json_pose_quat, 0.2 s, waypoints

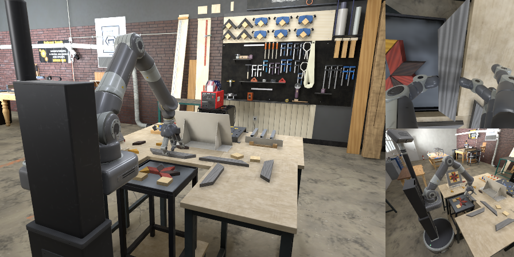R 622 18 68, 7 0 -100, 100 1 7, 40, tips 0 -34 158, 30 101 173, 0 30 161, -30 106 171. Base. Camera -596 -610 543, 90 36 -24, 38 -93 1
{"arm": {"position": [0.622, 0.018, 0.068], "rotation": [0.023, 0.705, 0.709, 0.024], "gripper": 0.040, "thumb": [0.000, -0.034, 0.158], "index": [0.030, 0.101, 0.173], "middle": [0.000, 0.030, 0.161], "ring": [-0.030, 0.106, 0.171]}, "base": [0.000, 0.000, 0.000]}

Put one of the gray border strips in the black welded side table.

{"arm": {"position": [0.589, 0.002, 0.058], "rotation": [0.019, 0.708, 0.706, 0.022], "gripper": 0.026, "thumb": [0.000, -0.031, 0.157], "middle": [0.000, 0.024, 0.159], "ring": [-0.030, 0.112, 0.167]}}
